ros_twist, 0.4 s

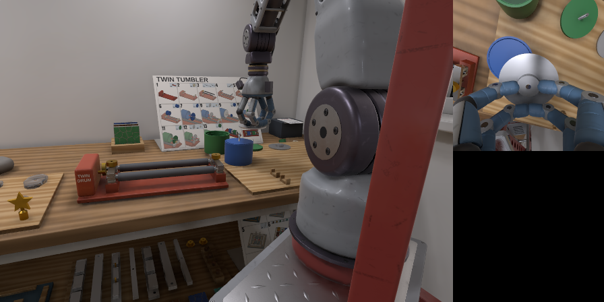R 647 -280 129, -4 0 -100, -16 -99 1, 24, tips 18 -19 131, 18 20 131, -18 6 130, -18 -5 129. Base. Camera 205 420 290, 60 -75 -28, -78 -63 3

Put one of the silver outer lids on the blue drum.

twist: {linear: {x: 0.033, y: 0.065, z: -0.025}, angular: {x: 0.00, y: 0.00, z: 0.00}}
gripper: {position: 0.009}
thumb: {thumb_x: 0.000, thumb_y: 0.000, thumb_z: 0.000}
index: {index_x: 0.000, index_y: 0.000, index_z: 0.000}
middle: {middle_x: 0.000, middle_y: 0.000, middle_z: 0.000}
ring: {ring_x: 0.000, ring_y: 0.000, ring_z: 0.000}
cmd_vel: {linear: {x: 0.000, y: 0.000}, angular: {z: 0.000}}
